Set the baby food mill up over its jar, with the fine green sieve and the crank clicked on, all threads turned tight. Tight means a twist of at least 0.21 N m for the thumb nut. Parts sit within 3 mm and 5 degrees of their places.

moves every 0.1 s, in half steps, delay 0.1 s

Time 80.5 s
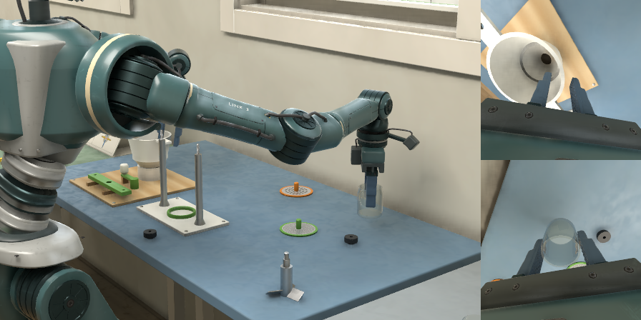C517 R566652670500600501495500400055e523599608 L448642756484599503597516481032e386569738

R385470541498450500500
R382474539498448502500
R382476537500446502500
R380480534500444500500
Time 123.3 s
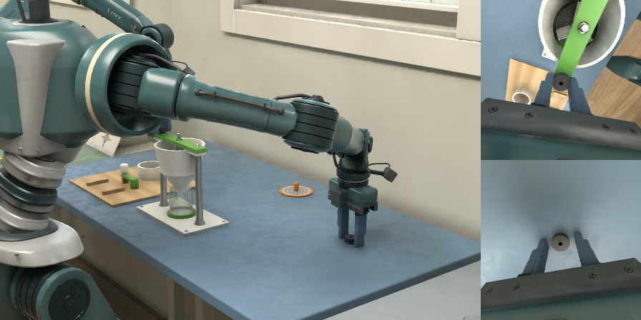C517 R555668647500600500551500414044e529587582 L450621704500600500426500432025e388531726

L500498498500590500500
L500498498500606500500
L500498498500612500500
L498498498502614500500e495516509
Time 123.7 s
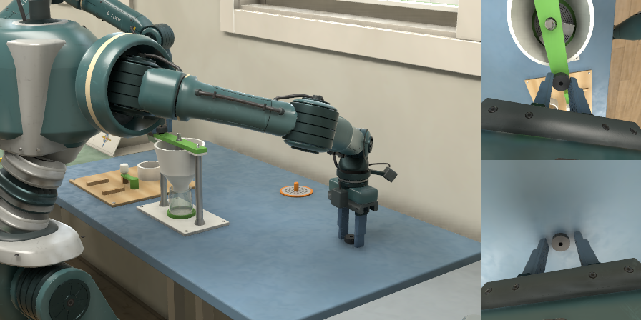C517 R555668647500600500551500414044e529587582 L450621704500600500401500487025e386536730

L498498498502614500500
L498498498502614500500
L498498498500614500500
L496498499500614500500
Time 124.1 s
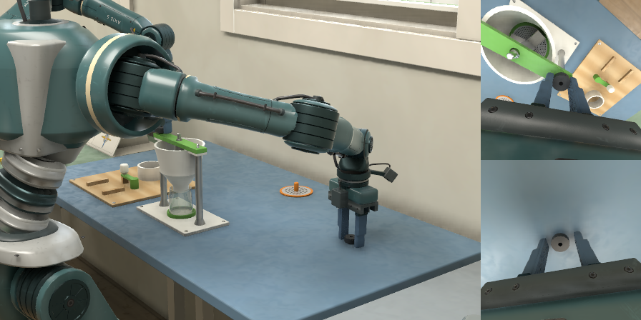C517 R555668647500600500551500414044e529587581 L451621704500600500425500566025e386541732

L496498499502614500500e497516507
L496498501502612500500
L496498501502612500500
L496498501502614500500e497514507
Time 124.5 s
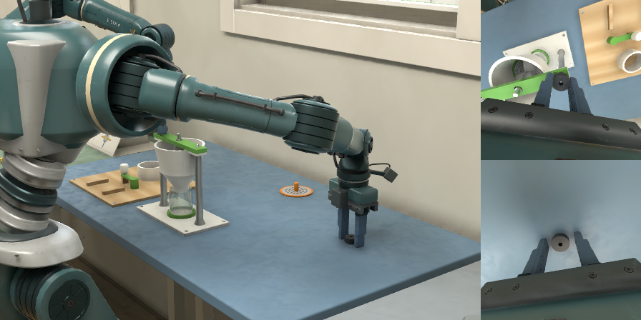C517 R555668647500600500551500414044e529587581 L451621703500600500499500600025e385545734

L496498501502614500500
L496498503502614500500
L496498503502614500500e497512505
L496498503502612500500
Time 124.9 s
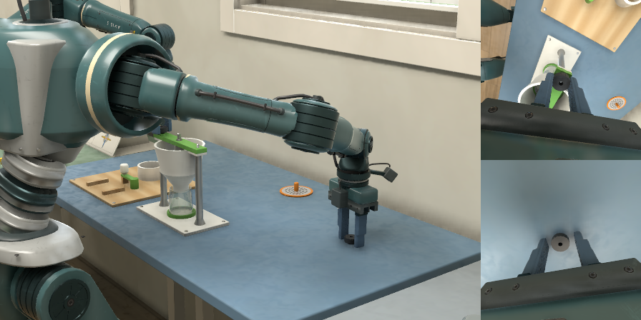C517 R555668647500600500551500414044e529587582 L451621703500600499574501567025e385549735

L496498503502612500500
L497498505502614498500e496510503
L499498504502614498500
L499500504502614498500
